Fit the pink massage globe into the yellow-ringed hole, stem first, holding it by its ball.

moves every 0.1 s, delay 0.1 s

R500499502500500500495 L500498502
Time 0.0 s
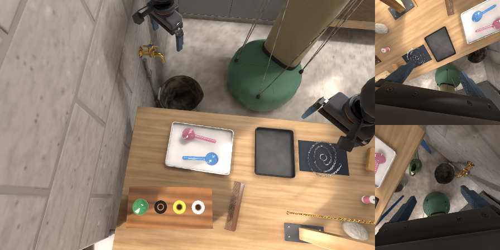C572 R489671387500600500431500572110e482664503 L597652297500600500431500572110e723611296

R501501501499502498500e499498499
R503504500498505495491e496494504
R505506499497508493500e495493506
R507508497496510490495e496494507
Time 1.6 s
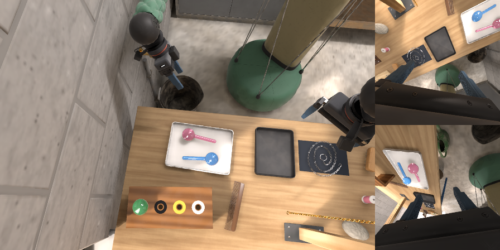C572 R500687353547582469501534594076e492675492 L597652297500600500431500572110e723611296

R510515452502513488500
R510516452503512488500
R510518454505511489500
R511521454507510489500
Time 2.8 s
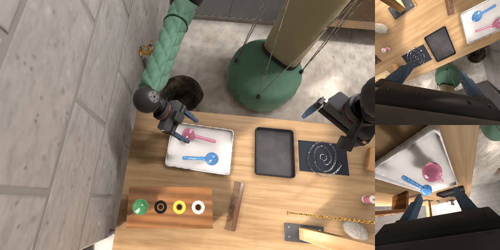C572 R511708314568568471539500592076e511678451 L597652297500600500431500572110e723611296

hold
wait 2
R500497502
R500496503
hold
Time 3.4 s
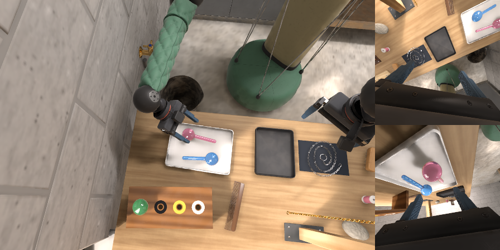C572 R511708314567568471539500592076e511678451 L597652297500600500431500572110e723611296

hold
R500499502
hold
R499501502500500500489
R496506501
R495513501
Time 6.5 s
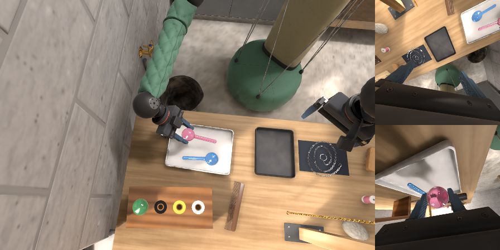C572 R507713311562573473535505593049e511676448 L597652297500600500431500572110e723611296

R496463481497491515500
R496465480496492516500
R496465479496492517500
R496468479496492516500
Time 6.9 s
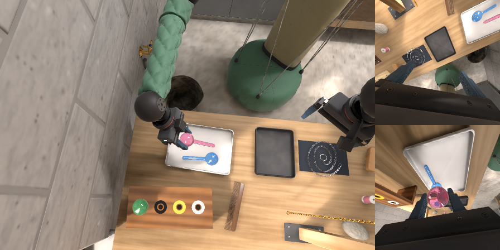C572 R506698302546585475520517596049e507665440 L597652297500600500431500572110e723611296

R496468476496491516500e499465470
R496472476497492516500
R496472476496492516500
R496474476496492517500
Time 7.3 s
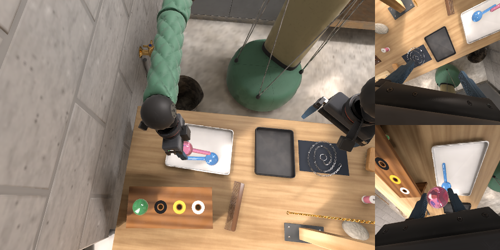C572 R504686290527593476503524597049e505652431 L597652297500600500431500572110e723611296

R496475474496492517500
R496478474496492516500
R497481475496492516500
R497483475496492516500
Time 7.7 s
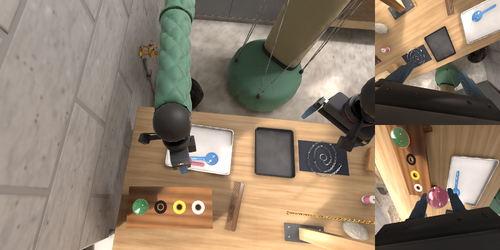C572 R502676278506596473483528595049e506641421 L597652297500600500431500572110e723611296

R497485475496492516500
R498487474496491517500
R499490475496491516500
R498492475496492516500e521481475
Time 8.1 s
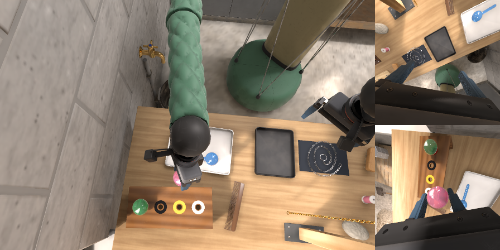C572 R501671265484593466462526589049e512630411 L597652297500600500431500572110e723611296

R498495476496492516500e522483476
R498497478496493516500
R499500479497493514500
R496502479497494510500
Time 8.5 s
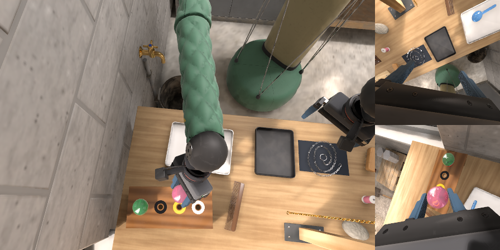C572 R500670255469586460448520583049e516625406 L597652297500600500431500572110e722611296

R493503481498497506500
R495502490499499503500
hold
R500498503499500500500
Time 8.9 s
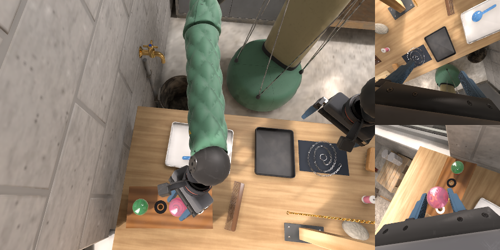C572 R497672247464583457443517580049e524622399 L597652297500600500431500572110e722611296

hold
hold
hold
R501500501
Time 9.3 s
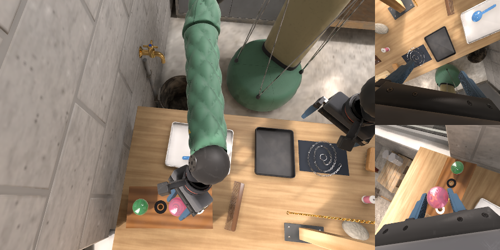C572 R497672248464582456443517580049e523623400 L597652297500600500431500572110e722611296

R501502500
R501503499
R500504500500500500500
R500505501
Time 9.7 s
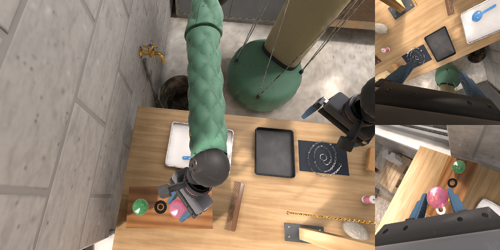C572 R498674246464583457443517580049e525623398 L597652297500600500431500572110e722611296

R500506503
R500506503
R500506503
R501506503
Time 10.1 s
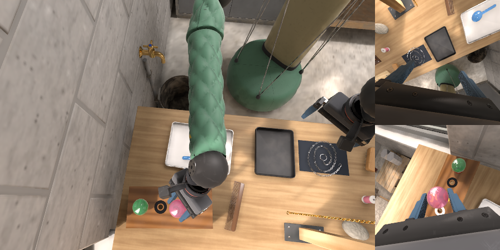C572 R497678246464583457443517580049e527624398 L597652297500600500431500572110e722612296

R501509503
R501513502
R501517503
R501520504
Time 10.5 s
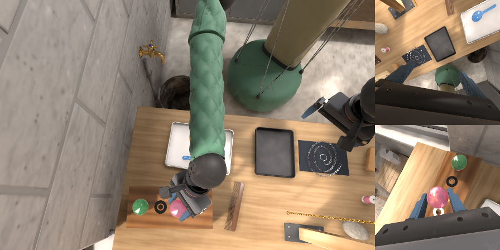C572 R497684246464583457443517580049e529626397 L597652297500600500431500572110e722611296

R501521504
R501520504
R501519504
R501515504
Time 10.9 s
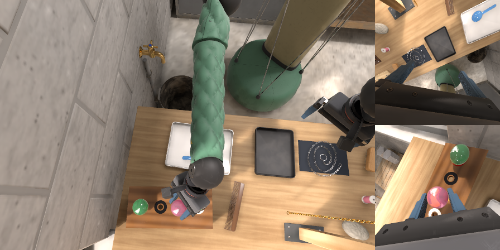C572 R497694246464583457443517580049e532630397 L597652297500600500431500572110e722611296

R501510504
R501506505
R501502505
hold
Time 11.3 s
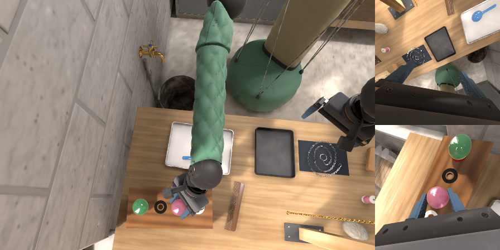C572 R497700246464583457443517580049e536632396 L597652297500600500431500572110e722611296

R501498504
hold
hold
R501498504500500500515
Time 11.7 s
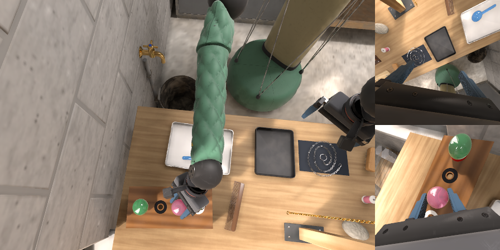C572 R498700246464583457443517580049e536632395 L597652297500600500431500572110e722612296

hold
hold
hold
R501494505
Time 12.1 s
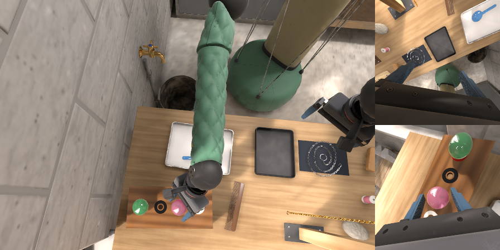C572 R497700246464583457443517580064e537632395 L597652297500600500431500572110e722612296

R502485507 L500498502
R504474509500500500540e495490500
R503463511500500500540
R503456510500500500540
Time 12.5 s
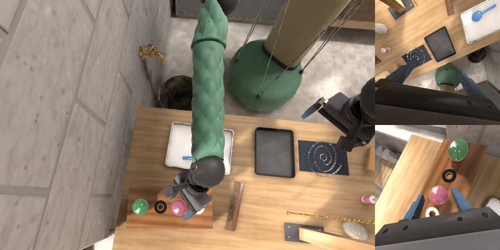C572 R498694248463583457443517580078e531632398 L597652297500600500431500572110e722612296

R503455508500500499521
R503456506
R502462505
R502472504e505486492
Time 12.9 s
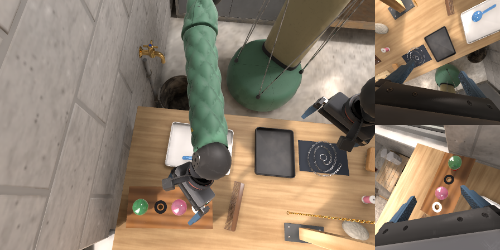C572 R499675251464583457443517580110e521627402 L597652297500600500431500572110e723612296

R501484503e508489491
hold
R500498502
hold
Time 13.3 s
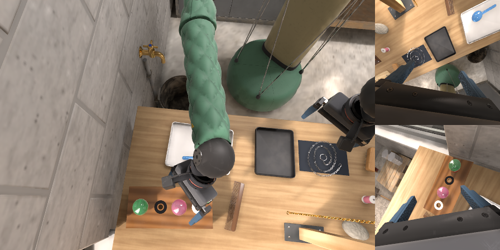C572 R500670251464583457443517581110e519624403 L597652297500600500431500572110e722612296

hold
hold
hold
R501498502
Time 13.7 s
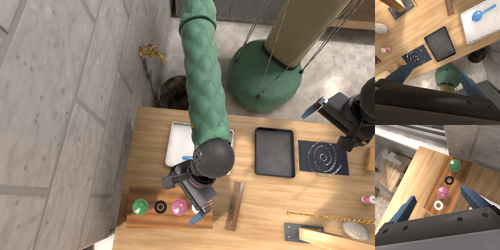C572 R500670251464583457443517581110e519624403 L597652297500600500431500572110e722612296

hold
R501498502
hold
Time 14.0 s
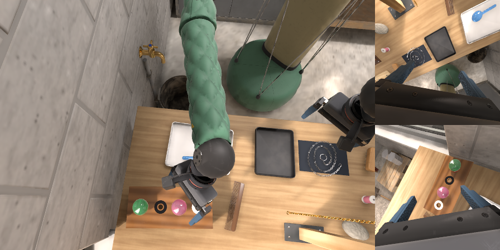C572 R500670251464583457443517580110e519624403 L597652297500600500431500572110e722612296

hold
hold
hold
hold
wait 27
done
